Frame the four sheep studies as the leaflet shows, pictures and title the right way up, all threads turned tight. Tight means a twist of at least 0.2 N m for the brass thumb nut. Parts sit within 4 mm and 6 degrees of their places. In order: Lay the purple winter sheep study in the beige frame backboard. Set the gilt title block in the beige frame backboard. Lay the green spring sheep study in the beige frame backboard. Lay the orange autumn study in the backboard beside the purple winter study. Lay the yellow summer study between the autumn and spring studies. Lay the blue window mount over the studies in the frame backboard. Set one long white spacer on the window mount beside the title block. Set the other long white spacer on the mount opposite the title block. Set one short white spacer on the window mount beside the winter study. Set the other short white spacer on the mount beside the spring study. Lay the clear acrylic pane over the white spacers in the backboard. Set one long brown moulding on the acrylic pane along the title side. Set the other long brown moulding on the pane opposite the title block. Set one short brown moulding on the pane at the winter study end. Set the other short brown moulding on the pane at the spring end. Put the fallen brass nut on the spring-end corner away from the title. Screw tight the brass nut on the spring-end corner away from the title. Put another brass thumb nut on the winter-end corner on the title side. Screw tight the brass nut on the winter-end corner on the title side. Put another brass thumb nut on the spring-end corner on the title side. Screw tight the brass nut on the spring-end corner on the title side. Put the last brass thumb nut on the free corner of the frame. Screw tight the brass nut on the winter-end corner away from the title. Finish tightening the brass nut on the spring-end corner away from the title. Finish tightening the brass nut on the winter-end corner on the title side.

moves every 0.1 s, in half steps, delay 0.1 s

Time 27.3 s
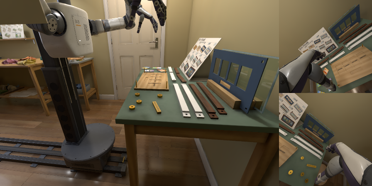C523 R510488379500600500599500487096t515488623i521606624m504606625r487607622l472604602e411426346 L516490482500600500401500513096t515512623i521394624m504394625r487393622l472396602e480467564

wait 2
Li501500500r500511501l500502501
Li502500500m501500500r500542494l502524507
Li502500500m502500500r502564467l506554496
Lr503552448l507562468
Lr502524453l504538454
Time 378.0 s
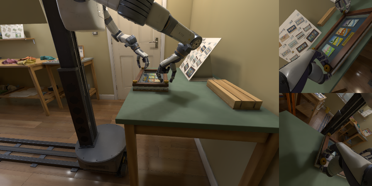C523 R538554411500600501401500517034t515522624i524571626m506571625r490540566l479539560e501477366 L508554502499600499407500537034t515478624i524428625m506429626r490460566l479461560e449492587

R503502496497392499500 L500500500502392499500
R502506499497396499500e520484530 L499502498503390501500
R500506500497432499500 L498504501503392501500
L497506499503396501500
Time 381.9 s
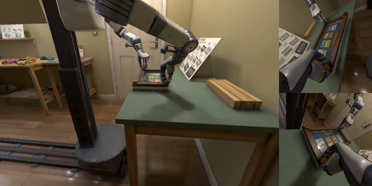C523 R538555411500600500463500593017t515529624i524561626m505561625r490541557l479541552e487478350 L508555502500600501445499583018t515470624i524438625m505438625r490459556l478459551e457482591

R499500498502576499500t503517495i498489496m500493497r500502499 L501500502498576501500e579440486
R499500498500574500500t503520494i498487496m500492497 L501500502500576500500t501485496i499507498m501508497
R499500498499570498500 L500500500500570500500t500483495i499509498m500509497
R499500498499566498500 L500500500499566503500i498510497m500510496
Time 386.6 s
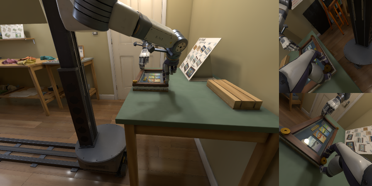C523 R538554411501600500497500600035t515522624i523571625m507572626r490540566l478539559e477481345 L508554502500600501520499598035t515478624i523428625m507428625r490460566l478461560e475472586

R500500500498416501500 L497500499498422501500e435532522
R499500498498418501500 L499500498500424500500e424558514
R499502498498418501500 L498502501502420499500
R500500500498416501500e554490556 L500500500501418497500
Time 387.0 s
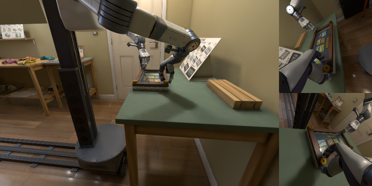C523 R538554411500600501438500579035t515522624i523571625m507572626r490540566l478539559e489483356 L508554502499600500461499592035t515478624i523428625m507428625r490460566l478461560e462477591

R500500500497408499500 L502500499501410497500
R502502499497400499500e550484557 L503500501501402497500
R502502499497394499500 L503500501501396497500
R502500499497392499500 L502500499502396499500
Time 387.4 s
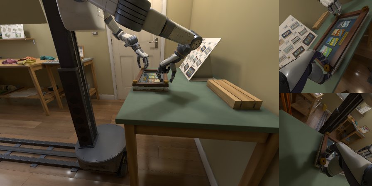C523 R538554411500600501403500523035t515522624i523571625m507572626r490540566l478539559e500481367 L508554502499600500413499550035t515478624i523428625m507428625r490460566l478461560e450491588

R500504500497392499500e532474535 L500500500502394499500
R501506497497402499500e528466524 L500500500503394501500
R503504496497440499500 L499504498503394501500
R500502500498478501500 L498506496504404500500
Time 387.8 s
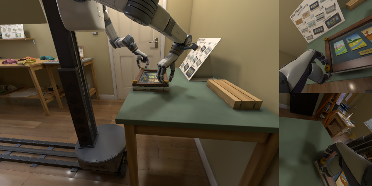C523 R538554411500600501414501450035t515522624i523571625m507572626r490540566l478539559e506476374 L508554503500600498403499475035t515478624i523428625m507428625r490460566l478461560e446510572

L496506497504442500500
L497502499504478503500
R500500500
hold
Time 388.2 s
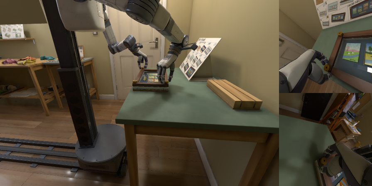C523 R538555411500600500419500441035t515522624i523571625m507572626r490540566l478539559e507475375 L508555502500600500424500435035t515478624i523428625m507428625r490460566l478461560e445519556

hold
hold
L502502499
R499500498
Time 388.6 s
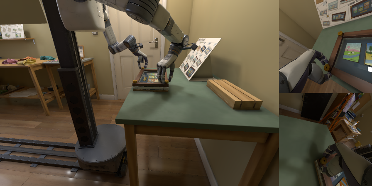C523 R538555411500600500419500441035t515522624i523571625m507572626r490540566l478539559e507475375 L508555502499600500424500435035t515478624i523428625m507428625r490460566l478461560e445519556

hold
R500500500
hold
Rt500501500i500499500m500498500 Li500501500m500501500
Rt500505500i500495500m500495500 Lt500496500i500505500m500505500
Rm500494500
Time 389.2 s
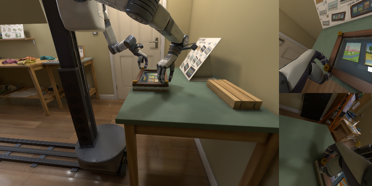C523 R538555411500600500419500441034t515522624i523571625m506571626r490540566l478539559e507475375 L508555502499600500424500435035t515478624i523429625m507429625r490460566l478461560e445519556

Rt500504500i500495500m500494500 Li500505500m500505500
Rt500504500i500495500m500494500 Lt500497500i500505500m500505500
Rt500504500i500495500m500494500 Lt500497500i500505500m500505500
Rt500499500i500495500m500494500 Li500505500m500505500
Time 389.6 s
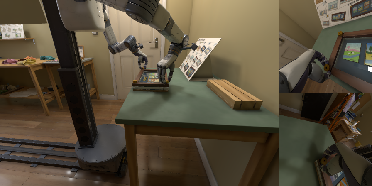C523 R538555411500600500419500441023t515527624i523565625m506564626r490540566l478539559e507475375 L508555502499600500424500435025t515474624i523435625m507435625r490460566l478461560e445519556

Rt500501500i500499500m500498499 Lt500497501i500500499m499500500
Rt500509498i500497499m499495498r500500499 Lt500496499i500503499m499503498r500500499
Rt501518495i499494498m499493496r500500497l501500497 Lt501489497i499507498m499507497r500500497l501500498
Rt502522493i499491497m499490495 Lt502482494i498511497m500511496
R500500500500528500500r500500497 L500500500500528500500i498511497r500500497l501500497
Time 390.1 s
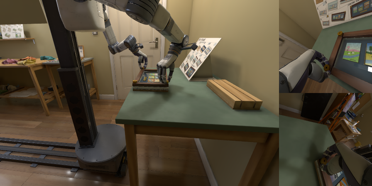C523 R538555411500600500419500441018t515529624i524562625m506562626r490540564l479539558e507475375 L508555502499600500424500435019t515471624i524437625m506437625r490460564l479461559e445519556

R499500498500572500500i498490497m500489496r500500497l501501497 L500500500500570500500t502482494i498511497m500511496r500500497e502454582
R497500499500600500500 L500500500498596501500m500510496r500500497l500500498
R499500498500606500500r500500497 L500500500498604501500t500481494r500500497l500500498
R499500498500608500500r500500497l500500498e468510451 L499500498498604501500r500500497l500500498e510410598
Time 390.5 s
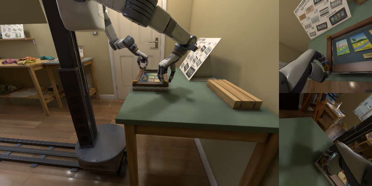C523 R538555411500600500400500491018t515529624i523561625m506561626r490540561l479540554e505478373 L508555503499600501402499482018t517471624i523438626m506439625r490460561l479461556e446511570

R499500498500610500500 L499500498498606501500
R499500498502606499500 L497500499498602501500m499508497r500499497l500499498
R499500498502602499500i499491497r499501498l500501498e444502430 L497502499498600501500
R499500498502596499500 L498502501496594502500
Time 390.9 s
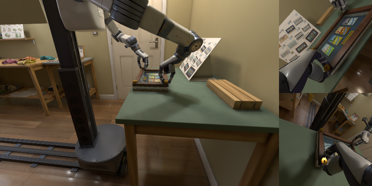C523 R538555411500600500424500565018t515529624i523561625m506562626r491540558l479540553e496480361 L508555502500600502417499555018t516471624i523438626m506438625r490459558l479460553e450493587

R499500498500586500500 L498500501496584502500m500509496r499499499l500499498
R499500498500580500500r500502499l500501499 L498500501498576501500
R499500498501578497500e448486448 L500500500498576501500e574436495
R498500496501580497500 L501502502501576502500t500482494r500499499l500499499e582440485
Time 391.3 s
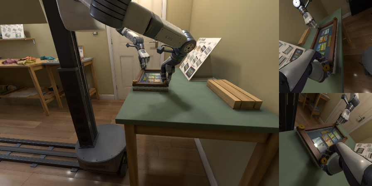C523 R538555411499600500477500597017t515529624i524561625m506562626r490542556l478541551e485479349 L508555502500600500464500593018t515471624i523438626m506438625r490458557l478459551e460479591

R498500496500580500500 L501502502501576502500
R498502496500576500500 L501500502501574502500
R498502496499570498500 L501500502498568501500
R497500499499568498500e469492480 L500500500498566501500e540506468
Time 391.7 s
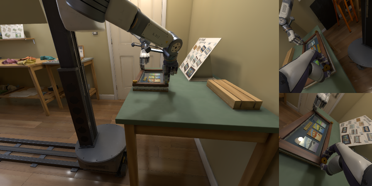C523 R538555411499600500534500594017t515530624i524562625m506562626r490542556l478542551e475476341 L508555502500600500518500598018t515470624i523438626m506438625r490458556l478458551e474471587

R497500499500566500500e462516488 L500500500501566502500
R497502499500566500500e453542497 L500500500503566501500
R497500499499566498500e448560509 L500500500502566499500
R496500502497574499500e441584526 L500500500500574500500
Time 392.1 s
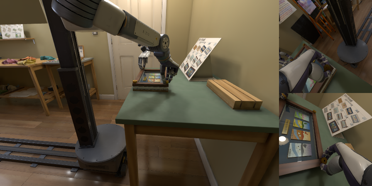C523 R538555411499600501574500567017t515530624i524562625m506562626r490542556l478542551e468479338 L508555502500600500561500579018t515470624i523438626m506438625r490458556l478458551e482472580

R498502501498590501500t502519494i498489496m499488494r500501499 L500500500501588502500
R499500498500604500500e459598560 L500500500501598502500
R499500498497608499500 L500500500502602499500
R497500499497610499500 L500500500502604499500e549490430
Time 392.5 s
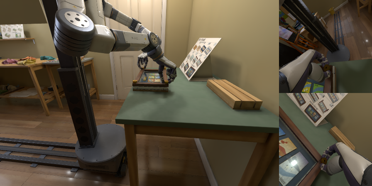C523 R538555411499600502600501506017t516530624i524562625m505561625r490543556l478542550e457497346 L508555502500600500597501525018t515471624i523438626m506438625r490458556l478458551e493473568

R497500499497610499500 L500500500500606500500
R500500500496610500500 L502500499500606500500e538484438
R500498500496610502500e532558619 L500498500502604499500
R498498501498590501500m500490496 L500500500502604499500
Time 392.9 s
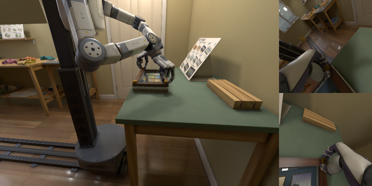C523 R538555411500600501573501432017t516529624i524561625m505561625r490543556l478542550e457515368 L508555502500600499586500449018t515471624i523438626m506438625r490458556l478458551e502471554

R498498501498546501500 L502500499501604502500
Rt500517495i498491497m501491497 L502498499501582502500e518476470
Rt500514496i498493498m501493497 L499498498502544499500
Rt500515496i498492498m500492497
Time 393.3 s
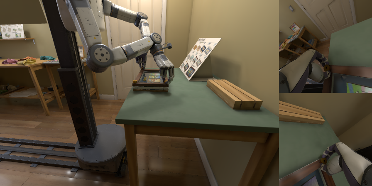C523 R538555411500600501549501413018t516529624i524562625m506561626r490543556l478542550e461520381 L508555502499600500536500407018t515471624i523438626m506438625r490458556l478458551e506467546

Rt500517495i498491497m499491496
Rt500516495i499492497m499492496
R498500501500500500500t500514496m500492497
Rt500511497i499494498m500494498 Lt500485496i499508497m500507497r500499500
R498498501500496500500t500504499i499498499m500498499 L500498500498496501500t500494499i500503499m500503499
R500498500500484500500t500499500i499501500m500501500 L499498498498486501500t500501500i500499500m500499500r500501500
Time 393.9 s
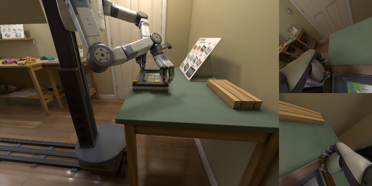C523 R538555411500600500549500413018t516529624i524562625m507562626r490543556l478542550e462520381 L508555502500600501535501406018t515471624i523438626m506438625r490457556l478458551e507466545

R500496500500452500500t500497500i500503500m500503500 L499498498500452500500t500503500i500497500m500497500r500501500
R500496500500416500500t499495500i500504500m500504500e478460405 L499496498500416500500t500505500i499495500m500496500
R500496500502398499500t499492500i500508500m500510499r500499502l500499501 L499496498500398500500t500508500i499491499m500492499r500501502l500501501
R500498500502392499500t499495500m500508499r500498506l500498505 L500498500500394500500t501504500r500501506l501502505
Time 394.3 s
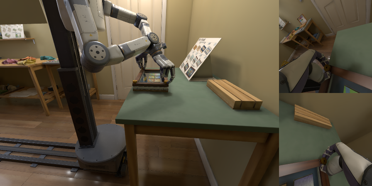C523 R538554411500600500576500435024t516526624i523565625m506565626r490543556l478542550e459516370 L508554502500600500565500424025t514474624i524435626m506434626r490458556l478458551e505468549

R498500501502392499500t499499500i500504500m500505500r500498505l500498504 L499502503500394500500i500496500m500496500r500501505l500502504e469516554
R500498500502394499500r500497504l501499506 L499502503499396498500l501502506
R500498500502398499500m500499500r500499505 L500500500499400498500r500500502
R500498500503402501500l501500504 L500500500498404501500r500500502l501501504e455506566
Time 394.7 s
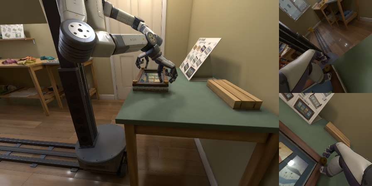C523 R538554411499600499600501508035t515522624i523572625m506572626r490540561l478539555e456500349 L508554502500600501600500491035t515478624i523428625m506428625r490459561l478460555e499472560

R502498499503412501500l500500502e541420458 L498500501498414501500r500500502
R504498495502420499500r500500502 L501500502499422498500r500500502
R504498495502426499500r500500501l500500501 L498500501499428498500r500500502
R504500498503428501500 L498500501499428498500r500500502
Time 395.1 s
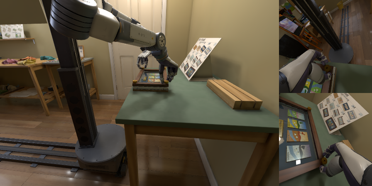C523 R538554411500600499573501568034t515522624i523572625m506572625r490540565l479539559e464484339 L508554502499600501584500554035t515478624i523428625m506428625r490459564l479461559e489473572

R502498499503426501500 L498502501499426498500e453494549
R503498501502424499500 L500500500499424498500
R503498501502420499500 L500500500499422498500
R501498502502416499500 L500500500500418500500
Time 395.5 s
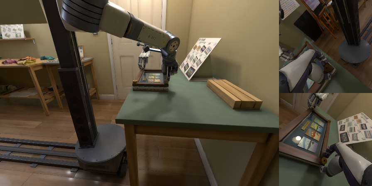C523 R538554411500600500528500596034t515522624i523572625m506572625r490540566l479539560e471482342 L508554502500600501543499590035t515478624i523428625m506428625r490459565l479461559e480472583

R501500502500416500500 L498500501500418500500
R501500502498418501500 L497500499499422498500e451504527
R502500499498422501500 L496500497499424498500e437534521
R502500499500424500500 L496500497499424498500e425558512
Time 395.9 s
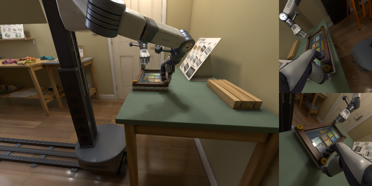C523 R538554411500600501467500594034t515522624i523572625m506572625r490540566l479539560e482485351 L508554502499600501485499599035t515478624i523428625m506428625r490459566l479461559e470472590

R500500500500422500500 L498502501500422500500
R500500500498420501500e554488553 L501500502500420500500
R502502499497412499500 L503500501501412497500
R502502499497400499500e552482557 L502500499501400497500
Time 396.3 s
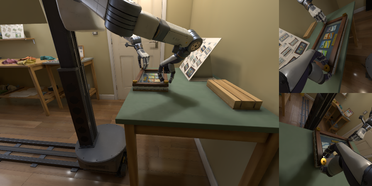C523 R538554411500600501421499561034t515522624i523572625m506572625r490540566l479539560e493484361 L508554502499600500434499575035t515478624i523428625m506428625r490459566l479461559e456483591

R500502500497394499500 L502500499502394499500
R502500499497392499500 L500500500502392499500
R502502499497392499500e536468535 L500502500504392498500
R502506499497394499500e538450525 L500502500504392500500
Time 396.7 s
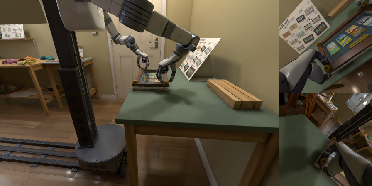C523 R538554411500600501400500490034t515522624i523572625m506572625r490540566l479539560e502481372 L508554502499600499401500510035t515478624i523428625m506428625r490459566l479461559e447501581

R502504499497428499500 L499502498503390501500
R500502500500470500500 L497506499503394501500
L496506497503428501500
hold
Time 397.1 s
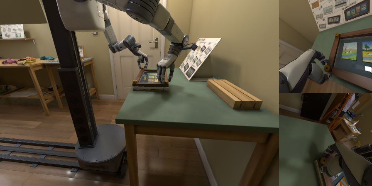C523 R538555411500600500419500442034t515522624i523572625m506572625r490540566l479539560e507475375 L508555503501600499423500436035t515478624i523428625m506428625r490459566l479461559e445518557

hold
L498500501501500502500
L500500500
Rt500503500i500497500m500497500 Lt500497500i501504500m500504500
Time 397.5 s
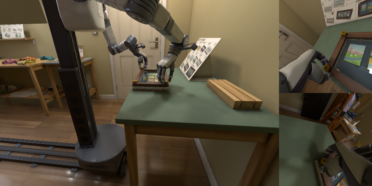C523 R538555411500600501419500442034t515522624i523572625m506572625r490540566l479539560e507475375 L508555502500600500432500427035t515478624i523428625m506428625r490459566l479461559e445521553

Rt500505500i500495500m500495500 Lt500496500i501505500m500505500
Rm500495500 Li500505500m500505500
Rt500504500i500495500m500495500 Lt500497500i500506500m500505500
Rt500504500i500495500m500495500 Lt500497500i500505500m500505500
